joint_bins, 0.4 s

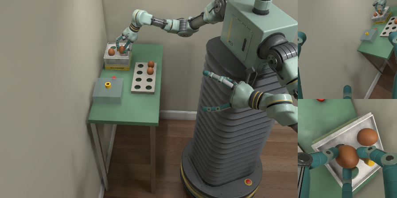R joints 11 43 15 93 69 -103 100, 487 -567 139, 46 -14 -88, 15 -96 24, 35, tips 0 -25 146, 22 13 146, -22 12 146. L joints -6 65 36 136 -79 63 -138, 366 248 483, 51 -83 -21, -86 -48 -17, 142, tips 0 82 147, 71 -41 147, -71 -41 147. Torso joints 482. Base. Camera 836 913 1217, -23 -67 -71, -94 34 -1

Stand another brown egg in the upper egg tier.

130 126 124 122 123 130 126 34 128 128 128 128 128 128 128 128 128 128 128 128 128 128 128 128 255 128 128 128 128 128 128 128 128 128 128 128 128 128
